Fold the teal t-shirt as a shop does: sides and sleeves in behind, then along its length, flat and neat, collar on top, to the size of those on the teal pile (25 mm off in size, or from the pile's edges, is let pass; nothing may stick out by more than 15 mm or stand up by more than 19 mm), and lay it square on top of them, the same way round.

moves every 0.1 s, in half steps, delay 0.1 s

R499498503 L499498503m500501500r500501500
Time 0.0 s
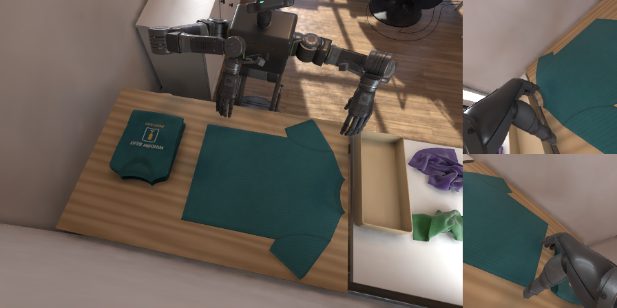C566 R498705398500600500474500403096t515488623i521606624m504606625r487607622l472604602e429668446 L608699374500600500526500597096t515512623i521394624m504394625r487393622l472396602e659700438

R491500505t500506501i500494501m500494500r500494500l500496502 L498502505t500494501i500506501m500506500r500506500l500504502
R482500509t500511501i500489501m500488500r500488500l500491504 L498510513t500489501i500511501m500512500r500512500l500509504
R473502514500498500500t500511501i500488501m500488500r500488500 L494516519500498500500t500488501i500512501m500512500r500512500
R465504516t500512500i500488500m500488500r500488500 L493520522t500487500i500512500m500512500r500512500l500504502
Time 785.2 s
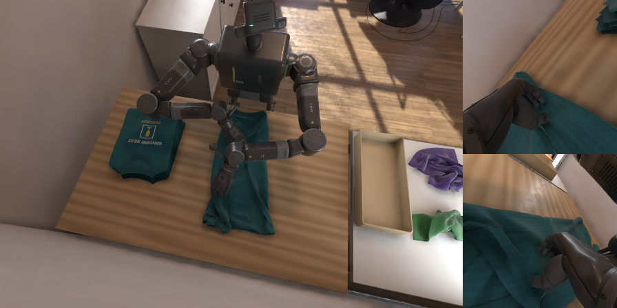C566 R505763379500600500569500428055t515512624i521582625m504582626r487582622l472584609e409717402 L484762324500600500555500584020t514471625i521435626m504436626r487435621l472433610e577713357

L498498479498500501500t501500500m500499500
Rm500500499 L498498470
Rt500499499 L496498463496500502500
L496498459t500500499m500498500
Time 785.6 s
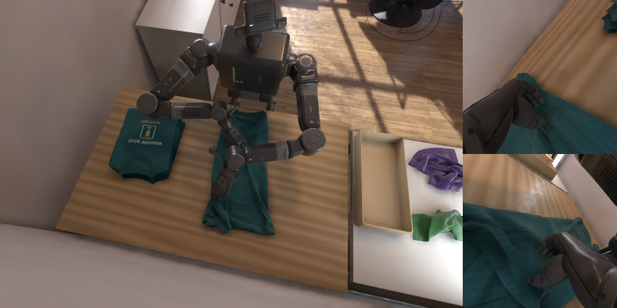C566 R505763379500600500569500428055t515512625i521582625m504582626r487582622l472584609e409717402 L484763320500600499555501584020t515471625i521436625m504437625r487435621l472433610e576712356

L494498455
L494498454498500501500
Ri500501499 L495498453496500502500t500499500
L495498453
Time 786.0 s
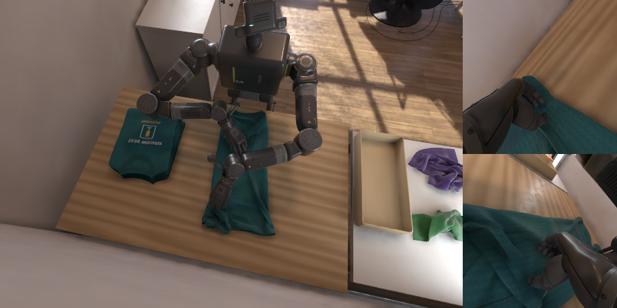C566 R505763379500600500569500428055t515512624i521582625m504582625r487582622l472584609e409717402 L482762310499600498555503583021t515472624i521437625m504435625r487435621l472433610e572712356

Rm500500501 L496498454496500502500
L495498457496500502500t499499500i499498500e478494501
Ri500500501 L496500459495500503500i499498500e478494501
L495498457494500506500
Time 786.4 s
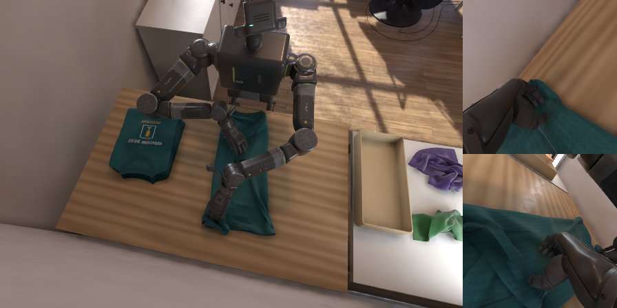C566 R505763379500600500569500428055t515512624i521582625m504582625r487582622l472584609e409717402 L481762299498600495555505583021t515471624i521436625m504435625r487435621l472434610e566711357

L495498457494500506500m501500500
L495498453491500505500i501500500
Rt501499501m501500500 L493498449491500505500t500496499i501501500
L493498449491500505500t499494499
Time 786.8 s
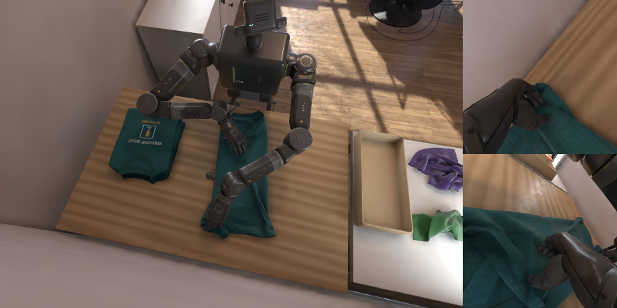C566 R505763379500600500569500428056t514512624i521582625m504582626r487582622l472584609e409717402 L480762290494599491555510583024t515474625i520435625m505435625r487435621l472434610e562712357

Ri501499500 L495498448491500505500t499493499m499500501
Rt502500500m500499500 L496498450491500505500t499491498m499500500
L496498454492500506500
Rt502499500i500499500 L496498459492500506500t499490498r500499501
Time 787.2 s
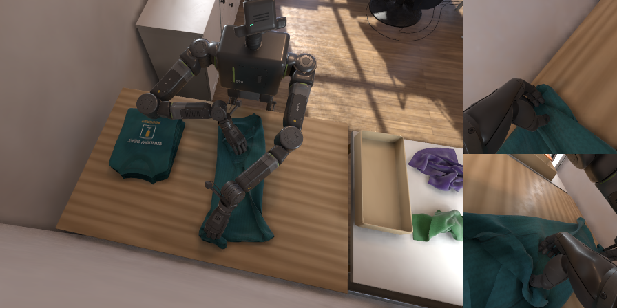C566 R505763379500600500569500428055t514512625i521582625m505582626r487582622l472584609e409717402 L478762279491599486555516582025t515475625i521436625m504436625r487435621l472434610e553712359

L497498465491498505500t499490498
L499498476489498506500t499490498
Rt502498500m500499500 L501496484491500505500t498490498
Ri500498500 L504492491493500504500
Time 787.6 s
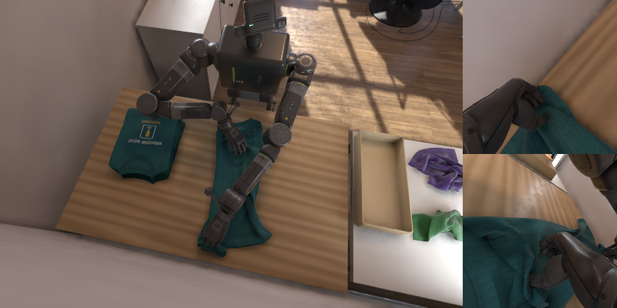C566 R504763379500600500569500428055t515512625i521582625m504582625r487582622l472584609e409717402 L477762272488597481553523582022t516472625i521436625m504436625r487435622l472434610e543711362

L504484498t498491498r500500499
L505474502
L503460505t500499500
L505452509t501505501
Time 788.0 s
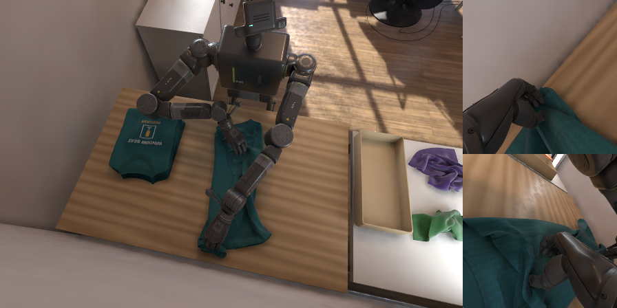C566 R505763378500600500569500428055t515511625i521582625m504581625r487582622l472584609e409717402 L477759270486597478553526581013t514463623i521436625m504436625r487435621l472434610e545711361

L504452512t501507501
L504470507
L503488505t500504501
hold
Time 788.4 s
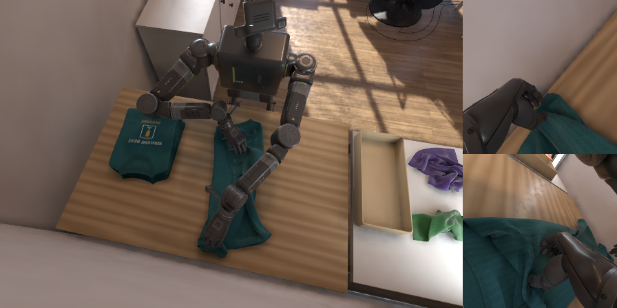C566 R505763379500600500569500428055t516511625i521581625m504581625r487582622l472584609e409717402 L478751271486597478553526581018t515469624i521436625m504436625r487435621l472434610e551708359

Rm499500500
Rt500500499
hold
Rm500501500
Ri501500500 L504498503
hold
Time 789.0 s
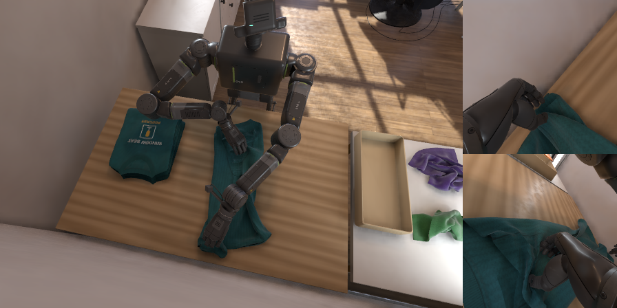C566 R505763379500600500569500428055t515511624i521582625m504582625r487582622l472584609e409717402 L478751271486597478553526581020t514471625i521436625m504436625r487435621l472434610e551708359

Rt500500501
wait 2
L518490509502502499500e526492493
L535482515505502497500
L551476520507502496500
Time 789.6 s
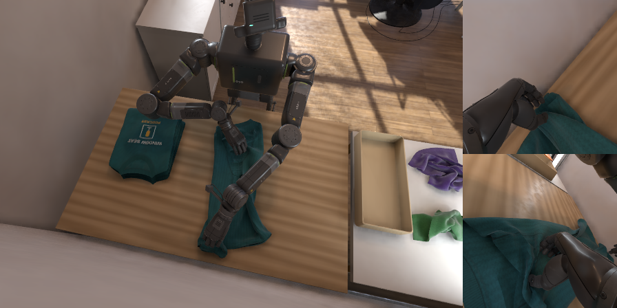C566 R505763379500600500569500428055t515512624i521582625m504582625r487582622l472584609e409717402 L479751272486597479553525581020t514471625i521436625m504436625r487435621l472434610e553707358

Ri500499499 L558474524506502494500
L566470526508502494500
L567470528511502494500
L571468528512502493500
